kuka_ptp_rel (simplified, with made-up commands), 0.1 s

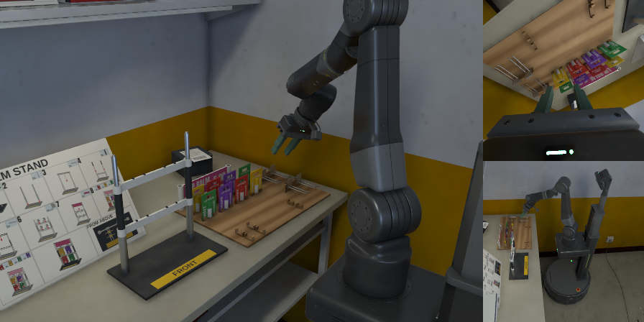R joints 30 22 99 29 38 -24, 474 -230 200, 51 5 -86, 36 89 27, 40. Torso joints 467. Base. Camera -225 885 708, 56 -73 -38, -79 -61 1

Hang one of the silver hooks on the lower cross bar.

PTP_REL {A1 1.95, A2 1.43, A3 -0.12, A4 3.72, A5 -1.12, A6 -7.40}
